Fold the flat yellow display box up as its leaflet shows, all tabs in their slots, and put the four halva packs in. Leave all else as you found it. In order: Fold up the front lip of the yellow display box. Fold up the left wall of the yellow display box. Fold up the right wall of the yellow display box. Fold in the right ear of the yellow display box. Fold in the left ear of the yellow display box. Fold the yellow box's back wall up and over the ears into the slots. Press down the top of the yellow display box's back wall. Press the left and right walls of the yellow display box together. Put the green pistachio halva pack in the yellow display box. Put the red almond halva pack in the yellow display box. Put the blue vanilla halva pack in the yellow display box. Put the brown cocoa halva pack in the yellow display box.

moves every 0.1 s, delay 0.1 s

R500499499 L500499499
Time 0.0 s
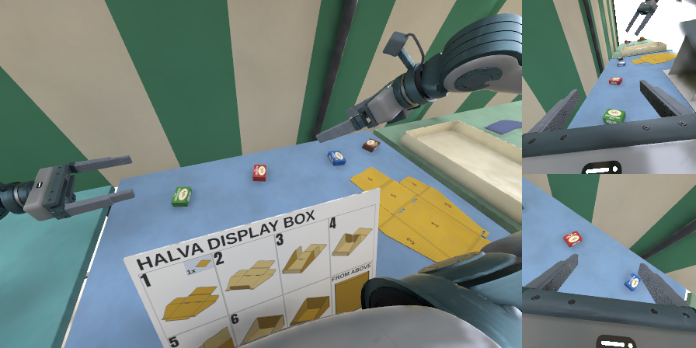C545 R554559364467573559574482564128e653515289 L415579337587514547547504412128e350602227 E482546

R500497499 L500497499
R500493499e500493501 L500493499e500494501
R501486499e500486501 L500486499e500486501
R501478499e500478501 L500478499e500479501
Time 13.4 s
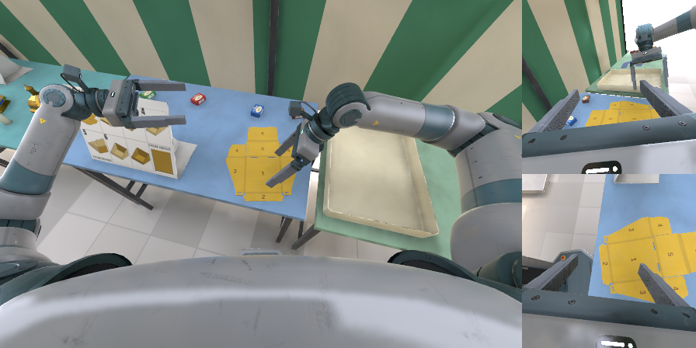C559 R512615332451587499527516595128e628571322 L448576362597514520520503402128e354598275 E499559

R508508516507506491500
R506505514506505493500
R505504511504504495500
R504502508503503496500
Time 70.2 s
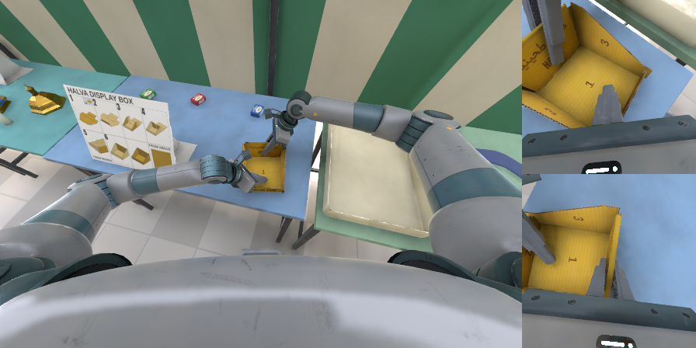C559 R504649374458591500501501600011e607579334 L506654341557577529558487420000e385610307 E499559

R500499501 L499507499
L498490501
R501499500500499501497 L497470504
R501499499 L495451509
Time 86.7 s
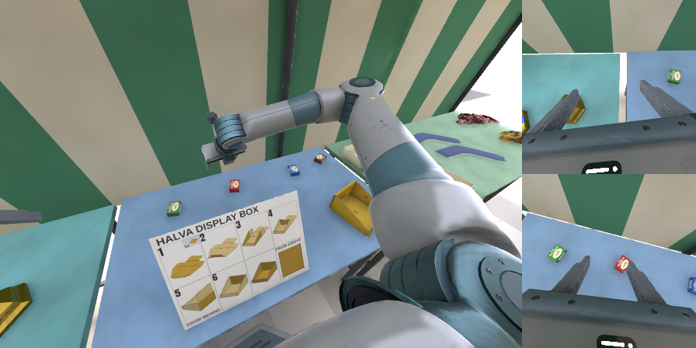C541 R460602388470579553587501549078e563536370 L350585307465576554584500554128e340557197 E473542

R454530489498509500500e434518499
R452531486498509500500
R451531485498510500500
R451532485498510499500
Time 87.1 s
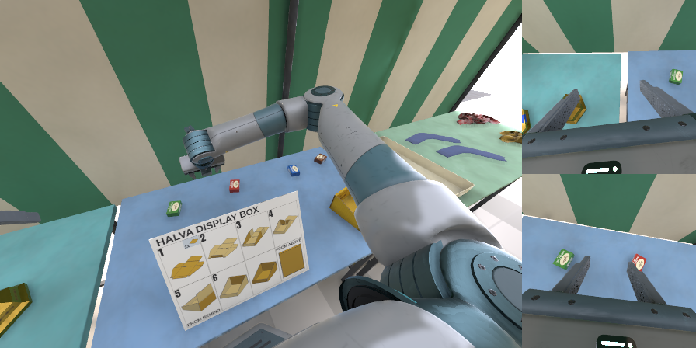C541 R444612384476581554592501540078e541541370 L350586307465576554584500554128e340557196 E473542

R454530485498509499500
R457528486499508500500
R460527487499508500500
R461526487499508500500e449521478
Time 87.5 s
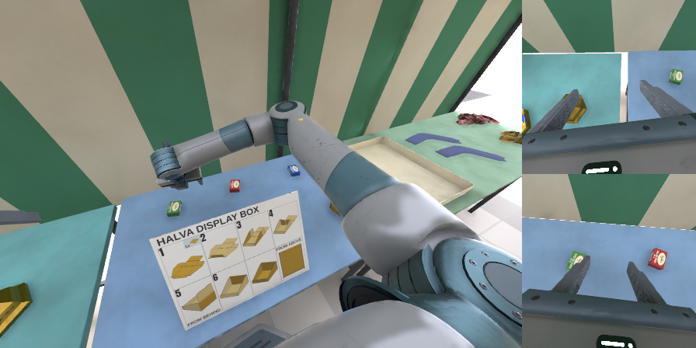C541 R428623380484583554596500529078e520550366 L350586307465576554584500555128e340557197 E473542

R461526487498507500500e451519476
R461526487498507500500
R460526487498507500500
R463524487499507500500
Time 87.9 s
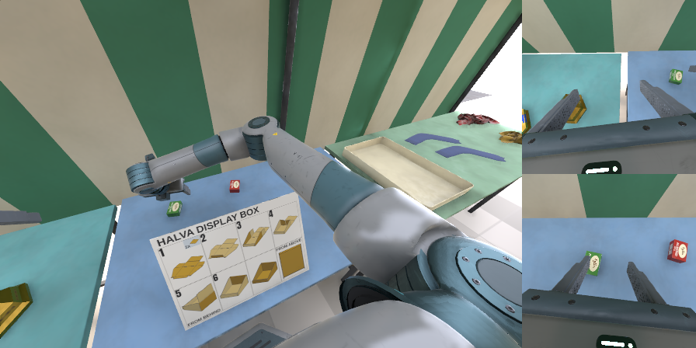C541 R414633376489584553598500520078e502557358 L350586307465576554584500554128e340558197 E473542

R474516491500505500500
hold
hold
R501499500500500501500
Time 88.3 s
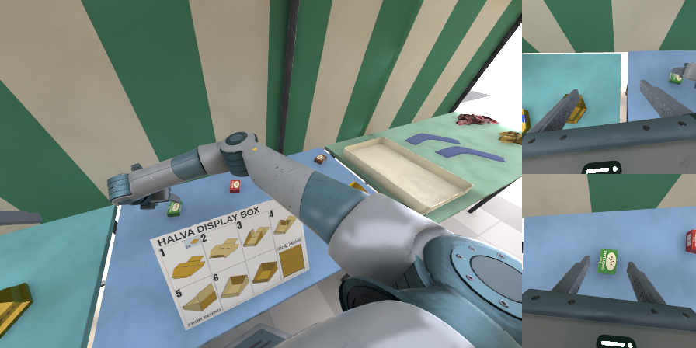C541 R404640373494585553599499513078e491563350 L350586307465576554584500554128e340558197 E473542

hold
hold
R501513504
R501527510
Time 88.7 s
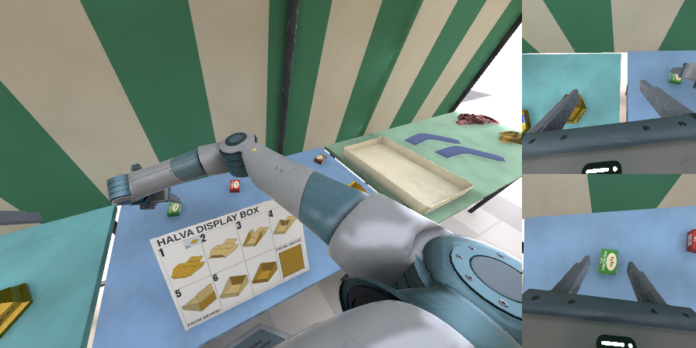C541 R403640373493585553599500513078e490563350 L350586307465576554584500554128e340558197 E473542

R502537513
R501536512
R501533510
R500529508500500501486
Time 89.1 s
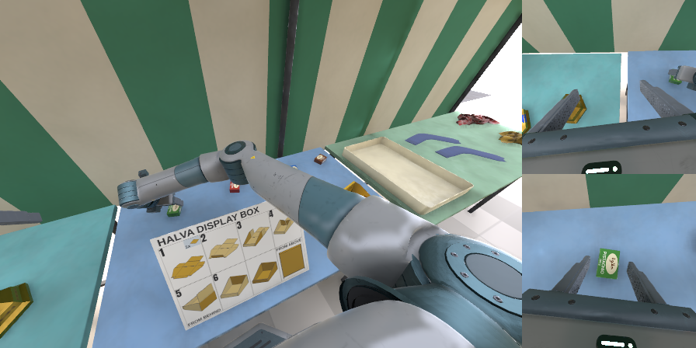C541 R404651377494585552599500513078e490569348 L350586307465576554584500554128e340558197 E473542

R501521505
R501512502
hold
hold
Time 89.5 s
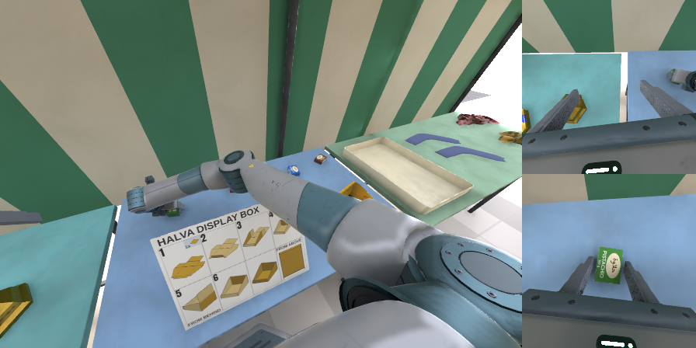C541 R403660379493585552599500513064e489575346 L350586307465576554584500554128e340558197 E473542

hold
R502499500500500500480
hold
hold
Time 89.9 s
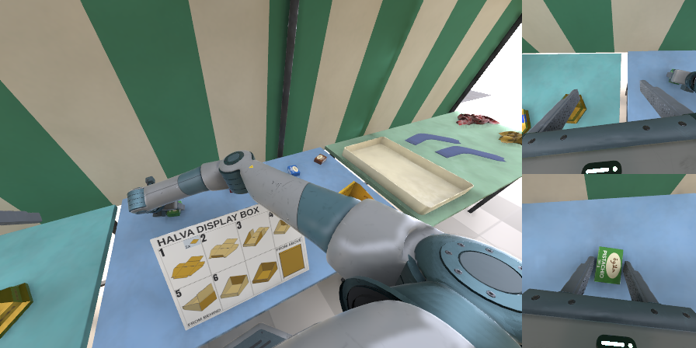C541 R403660379493585552599500513049e489575346 L350586307465576554584500554128e340558197 E473542

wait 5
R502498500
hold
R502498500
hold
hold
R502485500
